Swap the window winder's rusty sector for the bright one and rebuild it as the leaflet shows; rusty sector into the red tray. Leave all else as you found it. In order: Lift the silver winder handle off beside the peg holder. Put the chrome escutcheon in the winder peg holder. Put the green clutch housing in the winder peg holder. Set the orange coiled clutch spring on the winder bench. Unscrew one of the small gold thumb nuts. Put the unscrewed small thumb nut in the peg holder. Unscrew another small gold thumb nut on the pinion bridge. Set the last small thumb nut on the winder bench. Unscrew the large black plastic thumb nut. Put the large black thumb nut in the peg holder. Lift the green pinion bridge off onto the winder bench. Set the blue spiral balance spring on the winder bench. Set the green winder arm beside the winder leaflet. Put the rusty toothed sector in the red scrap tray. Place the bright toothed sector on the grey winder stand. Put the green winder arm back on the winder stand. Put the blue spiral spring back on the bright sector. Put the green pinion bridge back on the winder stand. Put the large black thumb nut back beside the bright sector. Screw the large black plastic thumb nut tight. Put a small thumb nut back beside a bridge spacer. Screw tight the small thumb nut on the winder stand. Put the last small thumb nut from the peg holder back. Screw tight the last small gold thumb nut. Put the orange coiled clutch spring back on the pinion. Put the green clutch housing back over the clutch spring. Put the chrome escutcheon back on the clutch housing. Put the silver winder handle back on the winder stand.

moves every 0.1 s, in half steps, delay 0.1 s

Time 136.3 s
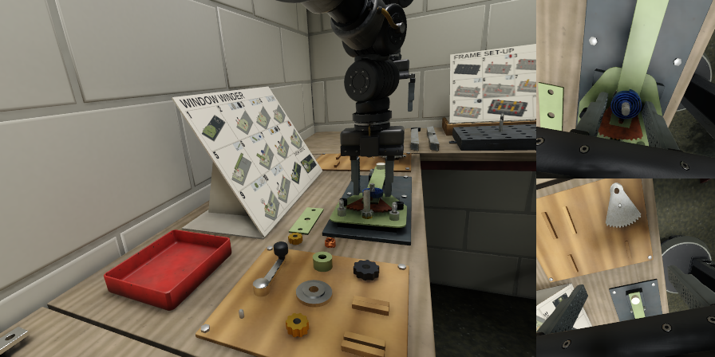C517 R580525462500600500591500458110e636435474 L547556392500600500591500458048e511460351

L500498498500500500460
L500498498500500500461
hold
hold
L500500500
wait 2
R493506484500500500460 L500482500
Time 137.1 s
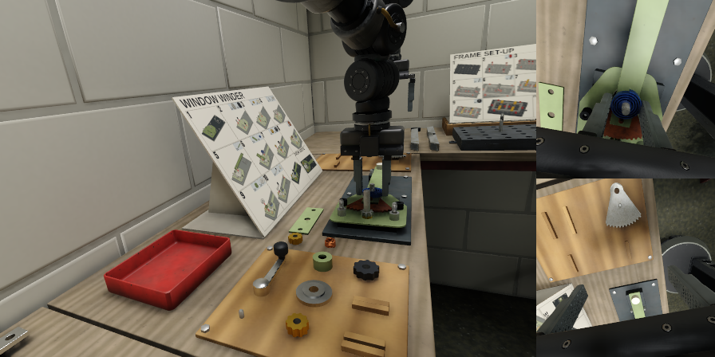C517 R580525462500600500591500458110e636435474 L547556392500600500591500458038e511460351

R483514465500500500460 L500460500
R473524445500500500460 L498440498
R465530427 L496430491
R460534415500500500460 L484440460e476450462
R457538410500500500460 L473460426e461460444
